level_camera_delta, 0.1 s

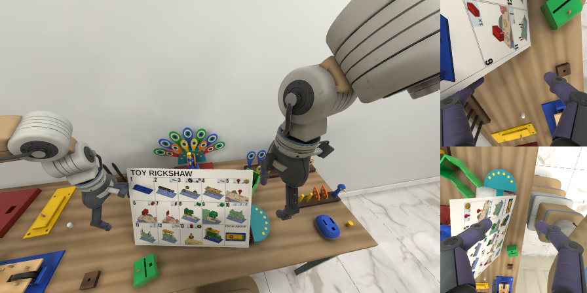R 119 305 180, 0 100 0, 21 0 -98, 64, tips 0 -41 146, 0 40 147. L -328 471 226, 1 100 0, -15 0 -99, 90, tips 0 54 146, 0 -53 146. Base. Head -7 41. Camera 1401, 0 66 75, 100 0 0

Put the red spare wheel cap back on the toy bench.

R500500499500500500501t500499500i500500500 L500500499500500500501t500500500i500499500 B499494495
